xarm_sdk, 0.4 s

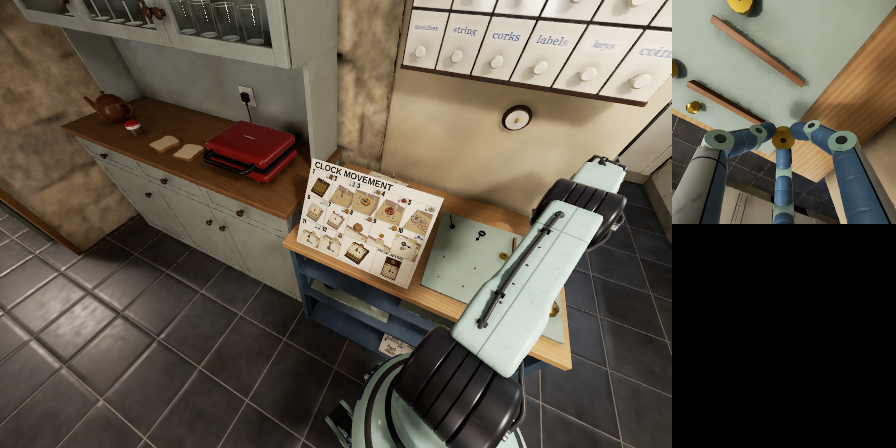R 2 -716 873, 1 -3 -100, 47 -88 3, 19, tips 0 -18 146, 14 8 146, -15 9 146. Base. Camera 32 158 1529, 51 -42 -75, -64 -77 0
arm.set_servo_cartesian([2.1, -716.1, 872.8, 178.1, 0.6, 28.0])
arm.set_gripper_position(112)
arm.move_thumb(0.0, -18.3, 146.0)
arm.move_index(14.2, 7.8, 146.4)
arm.move_middle(-15.3, 8.6, 145.7)
base.move(0.0, 0.0, 0.0)

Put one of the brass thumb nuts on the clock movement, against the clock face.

arm.set_servo_cartesian([23.0, -696.6, 924.9, 172.4, 4.3, 38.5])
arm.set_gripper_position(24)
arm.move_thumb(0.0, -7.4, 141.4)
arm.move_index(0.3, -0.1, 138.4)
arm.move_middle(-1.9, 1.7, 138.8)
base.move(-0.1, 0.0, 0.0)
